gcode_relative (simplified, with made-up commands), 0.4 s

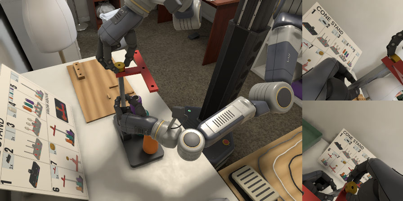R 642 66 353, 0 0 -100, 98 -18 0, 20, tips 11 28 123, 24 61 125, 6 66 125, -10 42 56, -22 42 51. L 643 68 231, -26 -97 0, -97 26 1, 1, tips 16 -36 124, 16 -59 125, 7 -45 63, -10 -43 56, -22 -42 51. Base. Camera 843 442 663, -44 -53 -72, -79 61 3

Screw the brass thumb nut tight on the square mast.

T1 G91 G1 X0.1 Y0.3 Z0.3 A0.0 B0.0 C-15.0 S0.0
T1 M100 (thumb) 1.4 2.0 -1.0
T1 M100 (index) -0.5 -1.8 -0.6
T1 M100 (middle) -0.1 -1.0 -0.2
T1 M100 (ring) -0.1 1.0 -0.6
T2 G91 G1 X0.0 Y0.0 Z0.0 A0.0 B0.0 C0.0 S0.0
